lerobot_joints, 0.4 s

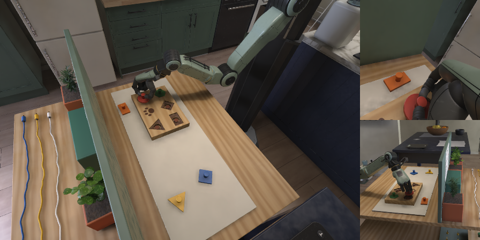R joints 34 26 97 -19 -88 50, 600 -406 73, 26 4 -96, 9 -100 -1, 7, tips 22 36 129, 24 73 130, 8 53 78, -14 50 69. Torso joints 633. Base. Camera 1073 103 748, -54 -32 -78, -57 82 6
{"j1.pos": 34.2, "j2.pos": 26.1, "j3.pos": 96.5, "j4.pos": -18.9, "j5.pos": -87.9, "j6.pos": 50.4, "grip.pos": 6, "thumb_x.pos": 22.2, "thumb_y.pos": 36.5, "thumb_z.pos": 128.5, "index_x.pos": 24.2, "index_y.pos": 72.6, "index_z.pos": 130.5, "middle_x.pos": 8.2, "middle_y.pos": 53.5, "middle_z.pos": 77.9, "ring_x.pos": -13.5, "ring_y.pos": 50.1, "ring_z.pos": 69.4, "t1.pos": 632.5, "forward.pos": 0.0, "left.pos": 0.0, "turn_left.pos": 0.0}

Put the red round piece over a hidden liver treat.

{"j1.pos": 36.8, "j2.pos": 25.8, "j3.pos": 95.5, "j4.pos": -17.9, "j5.pos": -85.8, "j6.pos": 48.9, "grip.pos": 0, "thumb_x.pos": 23.2, "thumb_y.pos": 39.3, "thumb_z.pos": 126.7, "index_x.pos": 24.9, "index_y.pos": 68.3, "index_z.pos": 128.7, "middle_x.pos": 8.3, "middle_y.pos": 53.6, "middle_z.pos": 77.9, "ring_x.pos": -13.5, "ring_y.pos": 50.1, "ring_z.pos": 69.3, "t1.pos": 632.6, "forward.pos": 0.0, "left.pos": 0.0, "turn_left.pos": 0.0}
